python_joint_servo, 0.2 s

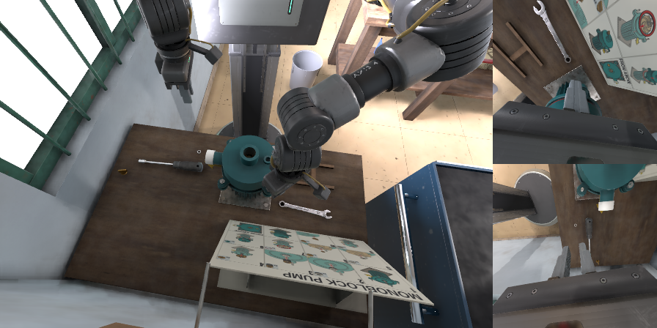R joints 122 28 -101 143 -70 21 -64, 348 -182 302, 0 0 -100, 100 0 0, 18. L joints 103 4 -118 85 -63 15 28, 549 62 161, 0 0 -100, 60 -80 0, 0. Torso joints 781. Base. Camera 770 -37 758, -45 1 -89, -1 100 1
right.servo_j([2.135, 0.497, -1.759, 2.503, -1.222, 0.361, -1.122])
right.gripper.move(0.018)
left.servo_j([1.795, 0.067, -2.064, 1.490, -1.108, 0.261, 0.496])
left.gripper.move(0.000)
torso.move(0.781)
base.move(0.000, 0.000, 0.000)

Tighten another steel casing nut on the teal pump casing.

right.servo_j([2.135, 0.499, -1.760, 2.503, -1.222, 0.360, -1.125])
left.servo_j([1.792, 0.051, -2.053, 1.498, -1.113, 0.255, 0.519])
